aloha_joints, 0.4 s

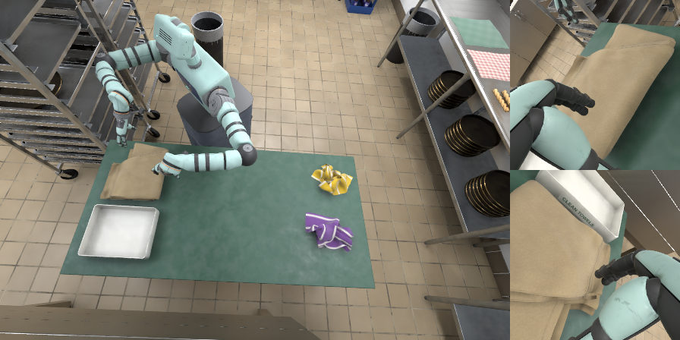R joints 99 37 -65 103 96 -98 84, 504 37 180, -4 -10 -99, 84 53 -9, 81, tips 13 -11 103, 17 89 104, 4 89 105. L joints 50 94 -28 110 136 -79 -4, 465 323 183, -5 7 -100, -54 84 9, 81, tips 13 11 103, 18 -89 104, 3 -90 105. Torso joints 183. Base. Camera 486 861 1147, -32 -29 -90, -76 64 7
[0.881, 1.646, -0.486, 1.920, 2.367, -1.384, -0.072, 1.00, 0.013, 0.011, 0.103, 0.018, -0.089, 0.104, 0.003, -0.090, 0.105, 1.725, 0.645, -1.132, 1.802, 1.676, -1.704, 1.466, 1.00, 0.013, -0.011, 0.103, 0.017, 0.089, 0.104, 0.004, 0.089, 0.105, 0.183, 0.000, 0.000, 0.000]

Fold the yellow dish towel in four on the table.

[0.882, 1.645, -0.487, 1.919, 2.366, -1.384, -0.072, 1.00, 0.013, 0.011, 0.103, 0.018, -0.090, 0.105, 0.004, -0.090, 0.105, 1.790, 0.722, -1.162, 2.005, 1.803, -1.751, 1.715, 1.00, 0.013, -0.011, 0.103, 0.017, 0.088, 0.105, 0.004, 0.089, 0.105, 0.183, 0.000, 0.000, 0.000]
